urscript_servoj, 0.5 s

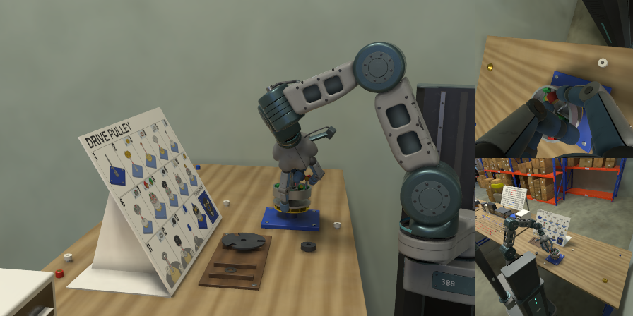R joints 24 67 17 107 66 41 -118, -39 -365 132, -68 13 -72, 64 -37 -67, 53, tips 0 29 121, 19 0 159, 0 100 154, -13 0 159. Torso joints 535. Base. Camera 1342 -101 473, -93 -30 -21, -31 95 1
servoj([0.4117, 1.1738, 0.2982, 1.8701, 1.1464, 0.7203, -2.0630])
rq_move(171)
set_thumb([0.000, 0.029, 0.121])
set_index([0.019, 0.000, 0.159])
set_middle([0.000, 0.100, 0.154])
set_ring([-0.013, 0.000, 0.159])
set_torso([0.535])
set_base([0.000, 0.000, 0.0000])

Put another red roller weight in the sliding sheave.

servoj([0.3975, 1.1881, 0.3277, 1.8983, 1.1140, 0.6875, -2.0011])
set_index([0.016, 0.000, 0.158])
set_middle([0.000, 0.101, 0.154])
set_ring([-0.008, 0.000, 0.157])
